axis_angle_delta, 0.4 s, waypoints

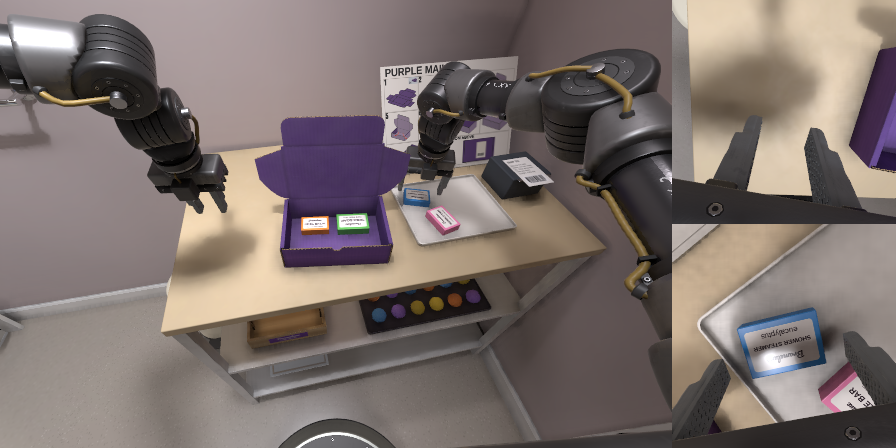R 695 -269 894, 13 -4 -99, -23 -97 1, 93. L 549 218 1002, 17 -1 -99, -2 -100 1, 36. Base. Head -4 49. Camera 129 -5 1408, 66 -4 -75, -7 -100 0

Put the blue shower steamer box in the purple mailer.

right position: 0.3 0.1 -2.9; rotation: 0.48 0.56 0.68 0.1; gripper: 5.3
left position: 0.0 0.0 0.0
base: 0.0 0.0 0.0
